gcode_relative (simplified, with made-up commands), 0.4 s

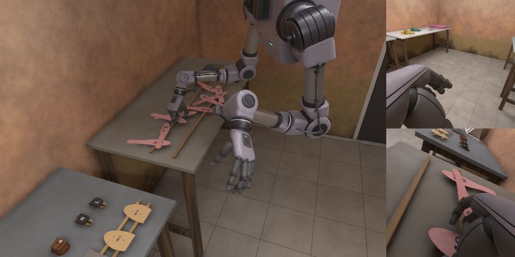R 421 -260 818, -13 5 -99, 73 68 -6, 31, tips 15 14 109, 24 78 111, 5 43 74, -11 40 66, -27 38 59. L 328 399 1053, 58 21 -79, 27 -96 -5, 96, tips 15 12 123, 26 -105 124, 5 -106 125, -16 -106 122, -40 -102 103. Base. Camera 427 948 1628, -4 -81 -58, -99 12 -9

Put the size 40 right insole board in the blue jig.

T1 G91 G1 X-0.2 Y-0.2 Z-7.3 A0.0 B0.0 C0.0 S31.9
